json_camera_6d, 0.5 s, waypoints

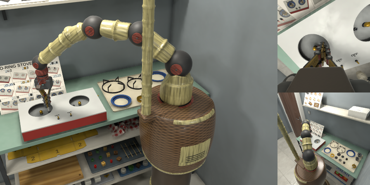R -547 68 1663, -2 84 55, 100 1 2, 0. Base. Camera 1079, 1 -84 -55
{"arm": {"position": [-0.547, 0.068, 1.663], "rotation": [-0.010, -0.545, 0.838, 1.000, 0.011, 0.019], "gripper": 0.000}, "base": [0.000, 0.000, 0.000]}

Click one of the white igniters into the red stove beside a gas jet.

{"arm": {"position": [-0.547, 0.071, 1.664], "rotation": [-0.010, -0.544, 0.839, 1.000, -0.002, 0.010], "gripper": 0.000}, "base": [0.000, 0.000, 0.000]}
